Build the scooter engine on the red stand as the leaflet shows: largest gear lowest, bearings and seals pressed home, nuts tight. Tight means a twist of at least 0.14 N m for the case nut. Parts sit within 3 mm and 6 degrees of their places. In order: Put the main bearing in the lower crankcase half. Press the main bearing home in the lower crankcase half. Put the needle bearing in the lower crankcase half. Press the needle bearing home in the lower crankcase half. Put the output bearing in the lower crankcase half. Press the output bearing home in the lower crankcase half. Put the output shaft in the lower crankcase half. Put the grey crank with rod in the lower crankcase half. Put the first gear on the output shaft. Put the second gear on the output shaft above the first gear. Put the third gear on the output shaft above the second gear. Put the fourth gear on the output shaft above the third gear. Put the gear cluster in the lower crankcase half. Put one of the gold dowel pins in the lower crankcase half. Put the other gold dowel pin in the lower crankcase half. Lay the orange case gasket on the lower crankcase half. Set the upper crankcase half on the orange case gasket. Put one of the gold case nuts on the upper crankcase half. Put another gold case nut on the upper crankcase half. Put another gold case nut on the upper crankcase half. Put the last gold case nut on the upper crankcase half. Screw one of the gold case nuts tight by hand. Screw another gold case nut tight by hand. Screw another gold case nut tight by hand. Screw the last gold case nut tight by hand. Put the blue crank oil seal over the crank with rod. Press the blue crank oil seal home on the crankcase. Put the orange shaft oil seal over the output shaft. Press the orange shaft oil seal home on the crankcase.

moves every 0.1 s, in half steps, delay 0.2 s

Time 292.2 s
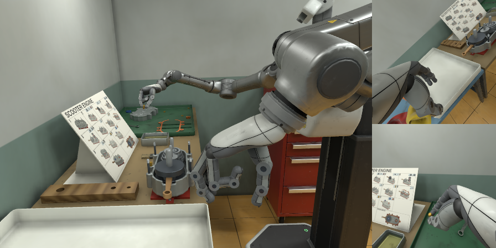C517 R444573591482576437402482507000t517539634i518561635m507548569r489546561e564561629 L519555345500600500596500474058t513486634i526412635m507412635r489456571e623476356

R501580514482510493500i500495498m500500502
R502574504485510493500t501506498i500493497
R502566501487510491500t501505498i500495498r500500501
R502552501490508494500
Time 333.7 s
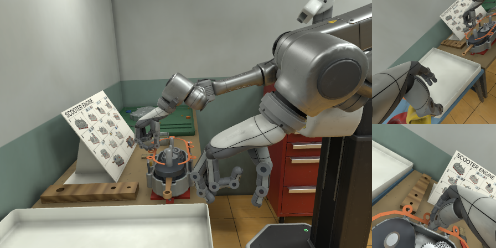C517 R468579455500599489401501512000t519545622i519558623m507547575r489544566e520548542 L519555345500600500596500474058t513486634i526412635m507412635r489456571e623475356

R506498502500496500500t499493500i499506500m500500502r500500503
R507498501499496502500t498487501i499512501m500499504r500499506
R510498501499496502500t498487501i498513501m500498504
R509498502500494500500m500499503
R507498501500494500500i499503500m500501503r500500501
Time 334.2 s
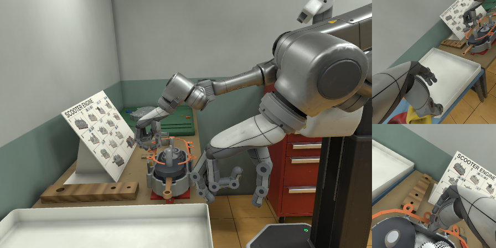C517 R469579455500599489400501510001t518538622i519564623m507546576r489544568e520548542 L519555345500600500596500474058t513486634i526412635m507412635r489456571e623475356

R507496501498494499500
R507498501499494502500
R506498500499494502500
R505498497500494500500
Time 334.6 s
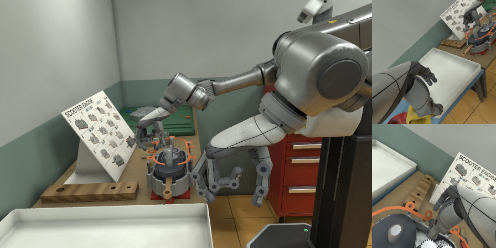C517 R470579455500599489400501506013t516530622i518572624m507546579r489543571e520548543 L519555345500600500596500474058t513486634i526412635m507412635r489456571e623475356

R504496493500492500500
R504496490499492502500
R502498491499492502500
R505500494
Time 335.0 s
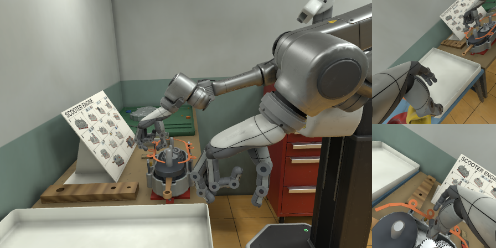C517 R471579453500599489400500500013t516530622i518572624m507547580r489543571e520548544 L519555345500600500596500474058t513486634i526412635m507412635r489456571e623475356

R505500497498496499500
hold
hold
hold
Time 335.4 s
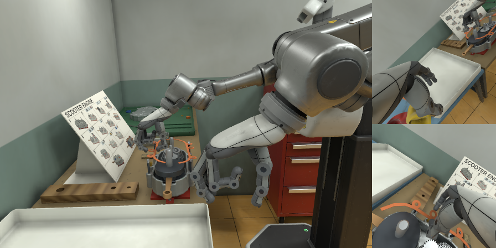C517 R471579452501599488400500496013t516530622i518572624m507547580r489543571e520549544 L519555345500600500596500474058t513486634i526412635m507412635r489456571e623475356

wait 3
R502500501
R502500501500500503500
R504502501
R504502501500498500500
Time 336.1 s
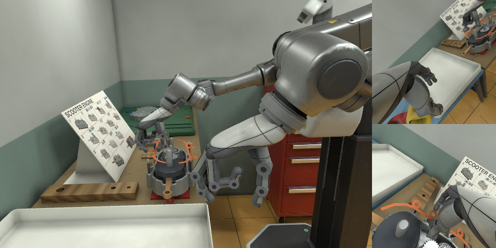C517 R471579452501599488400501496013t516530622i518572624m507547580r489543571e520549544 L519555345500600500596500474058t513486634i526412635m507412635r489456571e623475356

R504500501500498500500
hold
Ri500499500
Rt500502500
